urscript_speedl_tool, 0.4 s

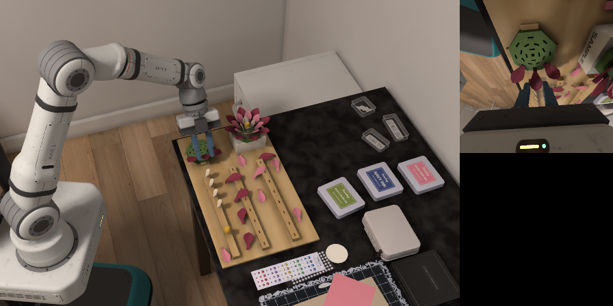R -89 1196 1010, 16 87 -47, 95 0 32, 26. Base. Camera 1258, -1 76 65, 100 2 0

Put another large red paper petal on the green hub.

speedl(in_tool([0.004, 0.000, 0.007, 0.00, 0.00, 0.00]), a=5)
rq_move(202)
set_base([0.000, 0.000, 0.000])
